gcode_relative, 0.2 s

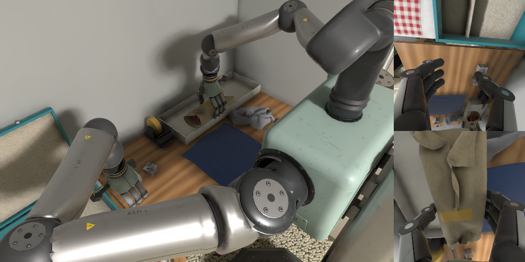R 610 -209 98, -1 0 -100, -100 0 1, 84, tips 0 -52 145, 23 50 146, 0 50 147, -23 51 147. L 464 305 149, 13 -14 -98, 99 4 13, 59, tips 0 39 145, 23 -38 147, 0 -38 147, -23 -37 147. Base. Camera -56 495 886, 53 -49 -69, -70 -71 -3

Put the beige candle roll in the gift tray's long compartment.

T1 G91 G1 X0.0 Y0.0 Z0.0 A0.0 B0.0 C0.0 S69.8
T2 G91 G1 X0.0 Y0.0 Z0.0 A0.0 B0.0 C0.0 S59.8
M100 (base) 4.0 0.0 0.0
